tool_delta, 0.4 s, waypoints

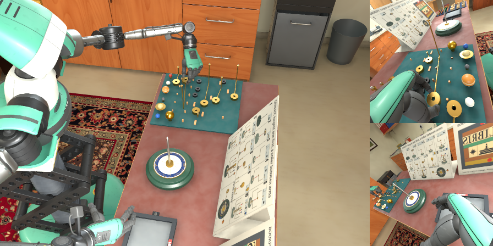R -233 946 519, -15 48 87, 96 27 1, 96, tips 15 -12 123, 21 106 124, 4 106 125, -13 107 122, -28 104 102. L -17 1073 1228, -23 97 -10, -41 -1 91, 14, tips 15 -26 124, 15 -67 125, 6 -44 67, -10 -40 59, -21 -40 53. Base. Camera 1869, -2 74 67, 100 2 0

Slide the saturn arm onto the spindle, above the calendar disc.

R500500500t500500500i500500500r500500500 L550427465503500491486t502474491i505526490m500500497r500499498l500499498 B500500500
